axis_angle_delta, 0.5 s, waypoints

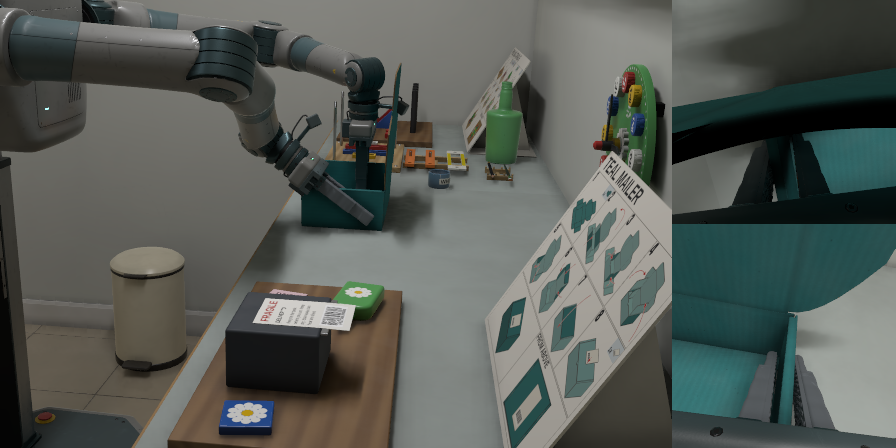R 699 90 870, 82 1 -58, 4 -100 4, 19. L 660 329 858, 0 7 -100, 2 -100 -7, 20. Base. Camera 869 -1443 1332, -14 94 -30, 99 16 3

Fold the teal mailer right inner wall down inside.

right position: 0.2 -0.2 -2.0; rotation: -0.16 -0.97 -0.15 6.5
left position: 0.1 0.0 -0.1; rotation: 0.37 0.91 -0.21 0.1; gripper: 1.9
base: 0.0 0.0 0.0
